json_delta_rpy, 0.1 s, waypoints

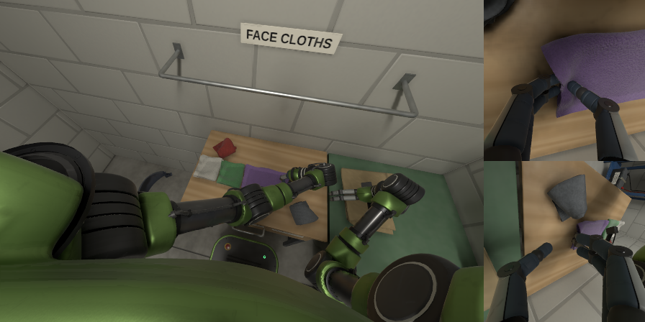R 417 -319 931, 1 64 -77, -29 74 61, 36, tips 0 -27 145, 12 26 146, -12 26 147. L 480 -127 820, 5 18 -98, 13 97 18, 8, tips 0 13 146, 12 -11 147, -12 -14 148. Base. Head 14 60. Camera 97 14 1638, 48 12 -87, 24 -97 0

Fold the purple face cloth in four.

{"right": {"position": {"x": 0.5, "y": 0.3, "z": -0.2}, "thumb": {"thumb_x": 0.0, "thumb_y": -0.1, "thumb_z": 0.0}, "index": {"index_x": 0.0, "index_y": 0.1, "index_z": -0.1}, "middle": {"middle_x": 0.0, "middle_y": 0.1, "middle_z": -0.1}}, "left": {"position": {"x": 0.2, "y": 4.5, "z": -2.5}, "rotation": {"roll": 3.3, "pitch": -0.4, "yaw": 0.0}, "grip": 0.00, "thumb": {"thumb_x": 0.0, "thumb_y": -0.7, "thumb_z": -0.4}, "index": {"index_x": 0.0, "index_y": 9.0, "index_z": -0.8}, "middle": {"middle_x": 0.0, "middle_y": 3.0, "middle_z": -1.0}}, "base": {"forward": -0.1, "left": 0.1, "turn_left": 0.0}, "head": {"pan": 0.3, "tilt": 0.0}}
